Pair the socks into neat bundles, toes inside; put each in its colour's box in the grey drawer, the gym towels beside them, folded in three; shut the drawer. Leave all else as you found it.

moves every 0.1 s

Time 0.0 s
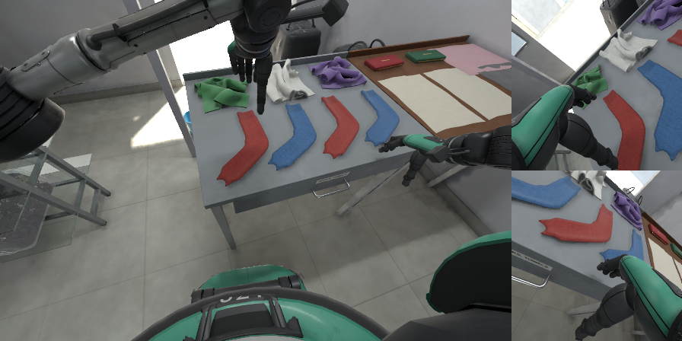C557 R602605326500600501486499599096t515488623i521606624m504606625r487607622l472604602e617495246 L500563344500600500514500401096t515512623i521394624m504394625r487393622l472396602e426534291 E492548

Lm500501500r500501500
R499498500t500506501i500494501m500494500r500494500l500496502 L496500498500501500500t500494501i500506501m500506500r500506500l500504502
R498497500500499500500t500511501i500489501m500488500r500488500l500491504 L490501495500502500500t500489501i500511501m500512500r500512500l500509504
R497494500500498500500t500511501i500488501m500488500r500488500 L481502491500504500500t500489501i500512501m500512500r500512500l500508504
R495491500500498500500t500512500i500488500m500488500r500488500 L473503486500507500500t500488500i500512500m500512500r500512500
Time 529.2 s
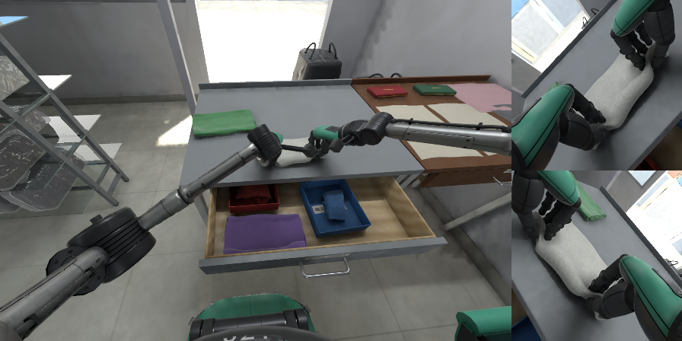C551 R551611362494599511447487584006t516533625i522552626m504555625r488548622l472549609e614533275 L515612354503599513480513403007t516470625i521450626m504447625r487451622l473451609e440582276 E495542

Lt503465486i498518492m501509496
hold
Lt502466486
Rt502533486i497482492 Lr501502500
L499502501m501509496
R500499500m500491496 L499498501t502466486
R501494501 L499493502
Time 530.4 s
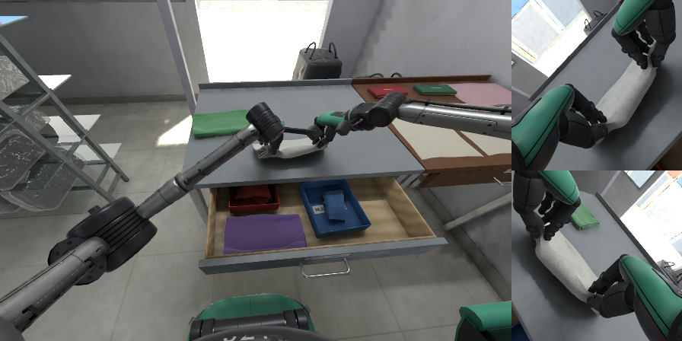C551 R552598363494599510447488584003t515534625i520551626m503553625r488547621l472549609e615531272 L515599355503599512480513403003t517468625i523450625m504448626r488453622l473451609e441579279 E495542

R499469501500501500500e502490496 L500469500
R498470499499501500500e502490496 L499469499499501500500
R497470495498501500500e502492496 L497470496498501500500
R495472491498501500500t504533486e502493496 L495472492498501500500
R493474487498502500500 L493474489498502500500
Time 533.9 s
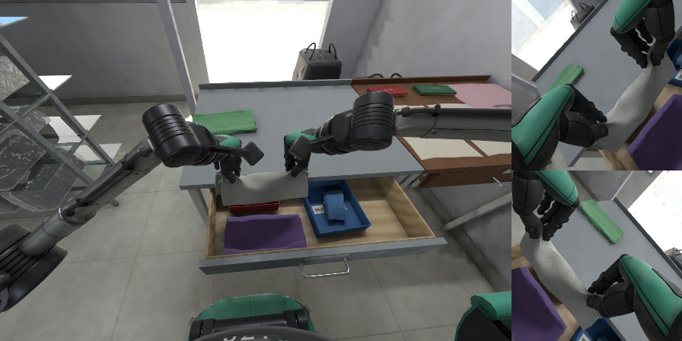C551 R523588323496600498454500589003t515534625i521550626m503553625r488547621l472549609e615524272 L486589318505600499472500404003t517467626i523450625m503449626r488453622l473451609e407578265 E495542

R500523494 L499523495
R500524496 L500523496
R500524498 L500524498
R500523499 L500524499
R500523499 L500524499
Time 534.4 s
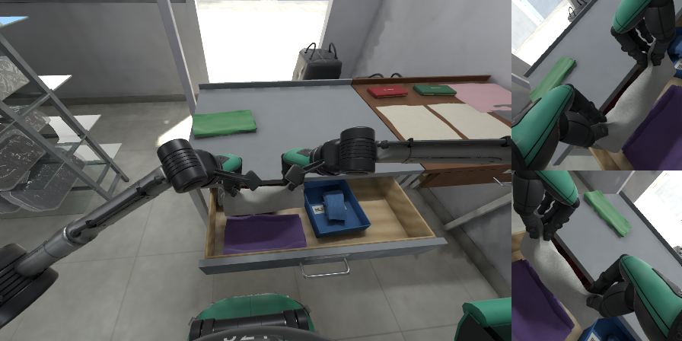C551 R523601322496600497454501589003t515534625i521550626m503553625r488547621l472549609e614528273 L486602317505600498471500404003t517467626i523450625m503449626r488453622l473451609e404582259 E495542

R500524498 L500524499
R500522495e497506504 L500523495500500499500e495503490
R501520490499500500500 L500520491499500499500e495502490
R501518486498500500500 L501518486498500500500
R501517483497500500500 L502517484497500500500
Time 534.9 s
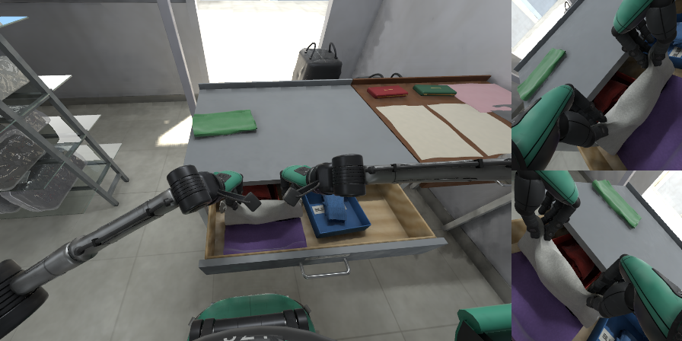C551 R523612317496600495454502589003t515534625i521550626m503553625r488547621l472549609e613532275 L486614312506600496471498404003t517468626i523450625m503449626r488453622l473451609e403584253 E495542

R502516483496500500500 L502517483496500499500
R502516483495500499500 L501517483496500499500
R502516483495500499500 L501517483495500500500
R501517483495500500500 L501516483494500500500
R501517483493500500500 L502516484493500499500
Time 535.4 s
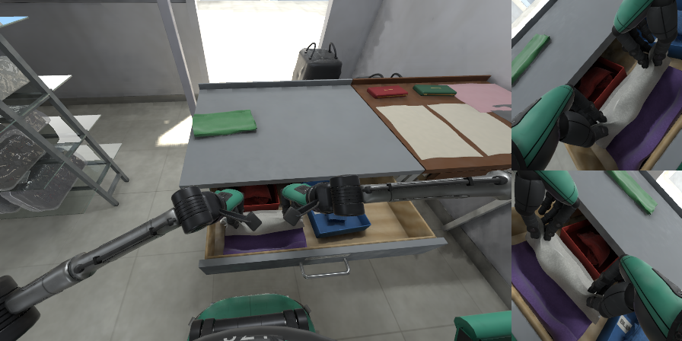C551 R524621307497599486454511588003t515534625i521550626m503552625r488547621l472549609e614536275 L487623303507599487471489405003t517468626i523451625m503449625r488453622l473451609e402586248 E495542

R501516484492500499500 L502516484492500499500m502509496
R501514486492500499500 L501515486492500500500
R501512489493500499500 L501513488493500500500
R501509491495500500500 L501509491495500499500
R501506494497500500500e501506498 L501505494497500499500i496517492
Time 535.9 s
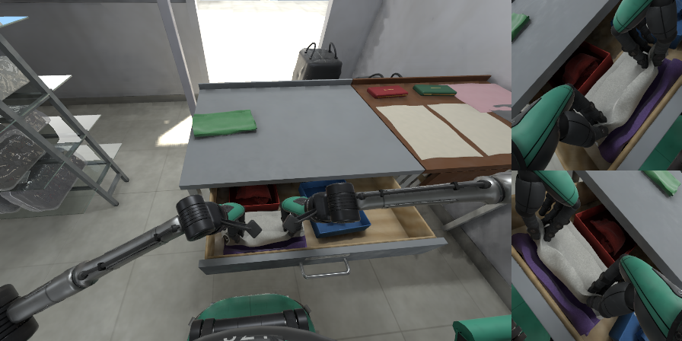C551 R525628301498597474455522586003t515534625i521550626m503552625r488547621l472549609e612538276 L488629296508597475471479407003t517468626i523451625m505449626r488453622l473451609e402588245 E495542

R501502497e500505498 L500502497
R500500499e500502499
hold
hold
R500501499499500500500 L500501499499500500500
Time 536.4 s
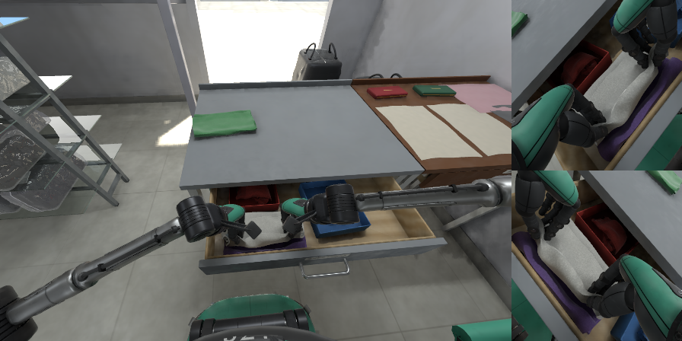C551 R525628300498596474455522586003t515534625i521550626m503552625r488547621l472549609e613540275 L488630296508596475471478407003t516467626i521450625m505450626r488453622l473451609e402588245 E495542

R501502498 L500502498
R501503497499500500500 L500503497499500500500
R500504496499500500500 L500504496499500500500
R500505495498500500500 L500505496498500500500
R501505495498500499500 L500505495498500500500
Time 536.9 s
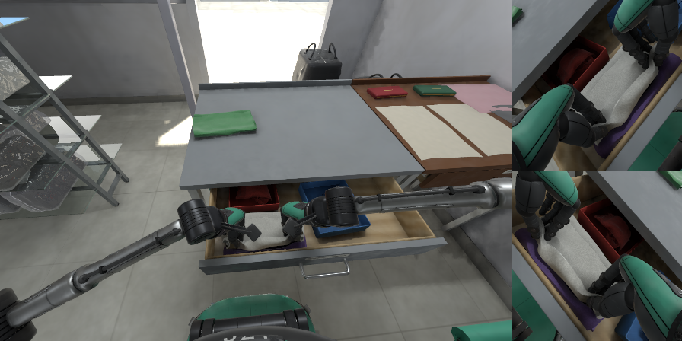C551 R525631298498596471455525586003t515533625i521550626m503552625r488547621l472549609e613540276 L488632294508596472471476407003t516468626i521450625m505450626r488453622l473451609e402588244 E495542

R501506495498500499500 L501506495498500500500
R500506495498500500500 L501506495498500500500
R500506495497500500500 L500506496498500500500
R500505496 L500505496498500500500
R500503498499500500500 L500504497498500500500
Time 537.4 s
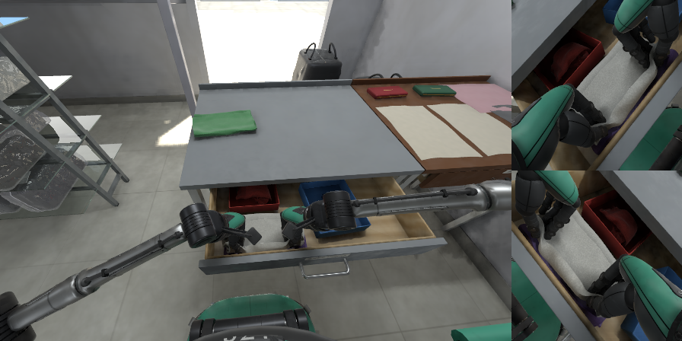C551 R525634296499595468455528585003t515533625i521550626m503552625r488547621l472549609e612542276 L488635291508595469471472408003t516468626i521450625m505450625r488453622l473451609e402589243 E495542

R500502498499500500500
R500501499 L500501499
hold
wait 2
R500499499t503531487i499485493m501495497r499501501l500501500 L500499499t502468487i498515493m500506496r500499500l499498500
R500498499t502517494i500497498m501502500r499508501l499507500 L500498499t500482493i499502498m499498498r499492500l497492501
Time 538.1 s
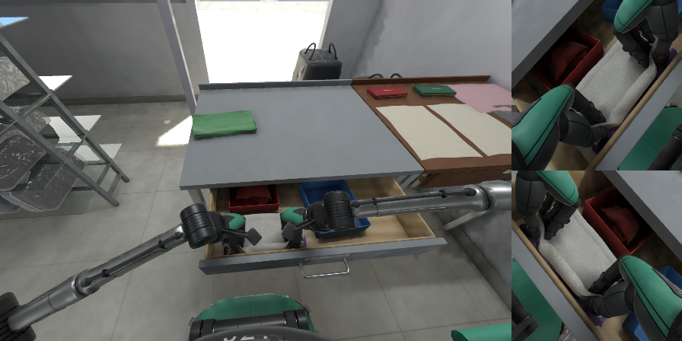C551 R525634296499594467455529584003t514534625i519551626m504553625r487548622l472550609e612542276 L488635291508595468471472408003t516467626i522450626m504449625r488452622l472450609e402589243 E495542

R500497499t501501498i501512501m501510501r499517502l499518501 L500497499t499498498i500490500m499488500r500486501l499485500
R500496499t501494499i503514500m500512500r500513500l500514500 L500496499t499505499i499484501m500486500r500484500l500484500
R500496498t501492500i501513499m500511500r501508499 L500496499t499507499i500487499m500487500l501488499
R500497498t500492500m500506500r501505499l501505499 L500497499t499507500i500490499r500493499
R500497499t500497500i500502499m500501500 L500496499t500502500i500498499m500498500l501498500
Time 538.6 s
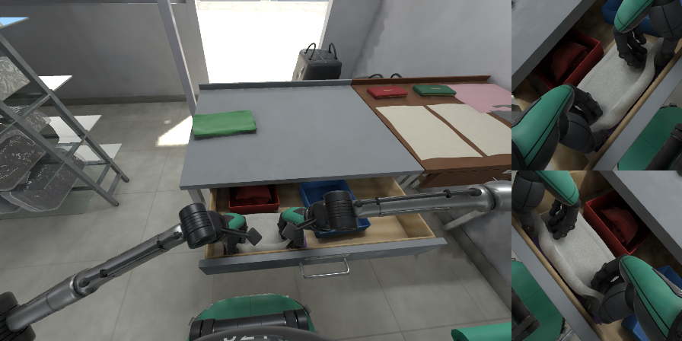C551 R525632295499594467455529584025t515527624i521567625m504567625r488564622l472566609e612541276 L488634290508594468471472408025t515473624i521433625m504433625r488435622l472432609e402589243 E495542

R500495499t499500500i500499500m500499500 L501495499499500500500i500501500m500501501
R500493499499500500500t500501500i500498500 L501493498t500496499i500499500m500499500r500501500l501501500
R501491499 L500491498t501489498i500502500m500501500r500503500l500503500
R500488499499500500500 L500488499499500500500t500500501i500501500r500500501l500499500e497496506
R500486498 L500486499t500503501r500499500l500499500e498496507
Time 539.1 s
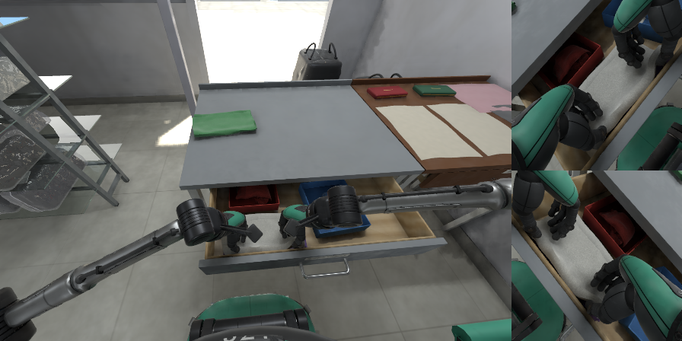C551 R525628294498594466455530584023t515528624i521566625m504566625r488566622l472568609e613540274 L488629290508594467471471409018t515468624i521434625m504434625r487435622l473433609e402588244 E495542

R500486499500500500500 L500486500500500500500
R500486501501500500500 L500486501501500500500
R500486502502500500500 L500486502502500500500
R499487503503500500500 L499487502502500500500
R499489503 L499488503502500500500
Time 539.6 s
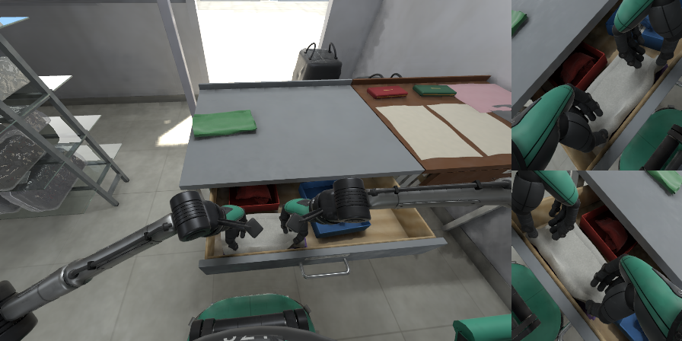C551 R525620295498595469455527585023t515528624i521566625m504566625r488566622l472568609e615537272 L488622290509595469471473408022t515472624i521434625m504434625r488434621l473432609e401587246 E495542

R500490503501500500500 L500490503502500500500
R500492502 L500493502
R500495501501500500500 L500495502
R500498501 L500497501
hold
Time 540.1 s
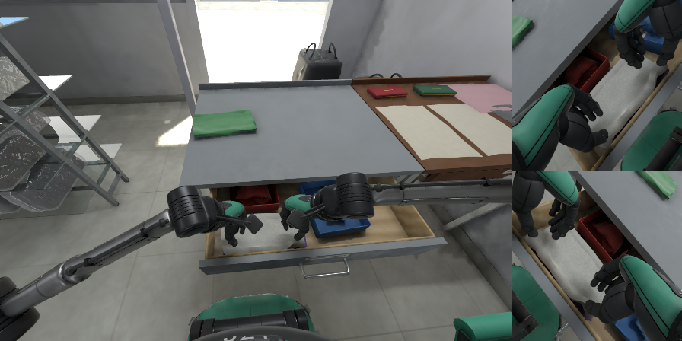C551 R525618296498595470455526586023t515528624i521566625m504566625r488566622l472568609e616536271 L488619291509595471471474408022t515472624i521434625m504434625r488434621l473432609e402586248 E495542

hold
hold
R499495503501500500500t500494500i500506500m500506500r500507500l500506500 L498495503502500500500t500506500i500494500m500494500r500494500l500494500
R498489508502500500500t500488500i500512500m500512500r500512500l500512500e500493502 L496490508503500501500t500512500i500489500m500489500r500488500l500488500
R496483514503500500500t500488500i500512500m500512500r500512500e498491504 L493483514503500501500t500512500i500488500m500488500r500488500l500488500
R495479519505500501500l500507500e496491504 L491478518504500500500
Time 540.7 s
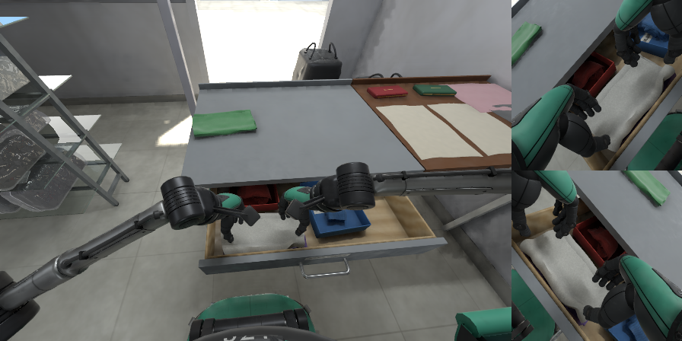C551 R524612301498596474455523586045t515517624i521577625m504577625r488577622l472579609e615534272 L486614296508596475472478407044t515483625i521423625m504423625r487423622l473421609e401585249 E495542

R493477526506499501500 L488477525506500500500
R491479531507499501500 L486479530507500501500
R489484536507499501500 L484483535507500501500
R487490538507499501500 L483488536507499501500
R486494539506498501500 L483491537507498501500
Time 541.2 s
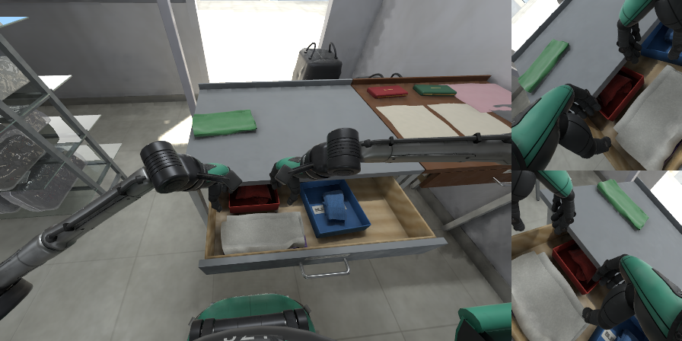C551 R518604319497599485453511588049t515515624i521578625m504579625r488579622l472581609e611530278 L478605314506599487473489404048t515484624i521422625m504421625r487421622l473419609e399580254 E495542

R486494540506498502500e485494517 L484492537507498500500
R486494540507498502500 L484493537506498500500
R486495540507498501500 L484494536506498501500
R486496539506499501500 L485495536506499501500
R486496540506499502500 L486495536506499500500
